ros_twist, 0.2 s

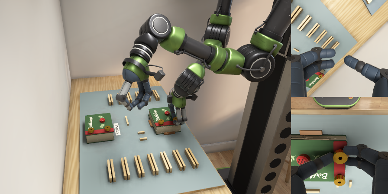R 388 29 879, 1 0 -100, -9 100 0, 15, tips 0 -17 128, 12 15 130, -12 15 130. L 618 267 1112, 12 18 -98, 75 63 21, 16, tips 0 17 129, 12 -16 131, -12 -16 131. Base. Camera 726 867 1484, -21 -85 -48, -97 23 1

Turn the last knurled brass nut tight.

right_twist: {linear: {x: 0.004, y: 0.000, z: -0.002}, angular: {x: -0.02, y: 0.01, z: -0.21}}
right_gripper: {position: 0.000}
right_thumb: {thumb_x: 0.000, thumb_y: -0.026, thumb_z: 0.017}
right_index: {index_x: 0.000, index_y: 0.018, index_z: 0.011}
right_middle: {middle_x: 0.000, middle_y: 0.017, middle_z: 0.011}
left_twist: {linear: {x: 0.001, y: 0.002, z: -0.001}, angular: {x: 0.00, y: 0.00, z: 0.00}}
left_gripper: {position: 0.015}
left_thumb: {thumb_x: 0.000, thumb_y: 0.000, thumb_z: 0.000}
left_index: {index_x: 0.000, index_y: 0.000, index_z: 0.000}
left_middle: {middle_x: 0.000, middle_y: 0.000, middle_z: 0.000}
cmd_vel: {linear: {x: 0.000, y: 0.000}, angular: {z: 0.00}}
